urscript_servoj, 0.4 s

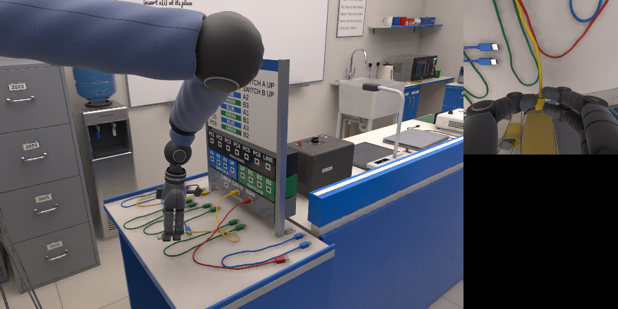R joints 82 42 -116 114 -64 -8 -92, 551 -209 883, -17 5 -98, -32 -95 1, 6, tips 0 -17 159, 15 10 161, -15 14 160. Torso joints 906. Base. Camera 182 -1051 1464, 55 76 -34, 80 -59 -2
servoj([1.4314, 0.7329, -2.0312, 1.9812, -1.1149, -0.1368, -1.6100])
rq_move(244)
set_thumb([0.000, -0.017, 0.159])
set_index([0.015, 0.010, 0.161])
set_middle([-0.015, 0.014, 0.160])
set_torso([0.906])
set_base([0.000, 0.000, 0.0000])

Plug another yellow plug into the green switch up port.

servoj([1.4364, 0.7367, -1.9571, 1.9865, -1.1496, -0.1768, -1.0894])
rq_move(255)
set_thumb([0.000, 0.003, 0.146])
set_index([0.015, -0.007, 0.151])
set_middle([-0.015, -0.002, 0.151])
set_base([0.000, 0.000, -0.0001])
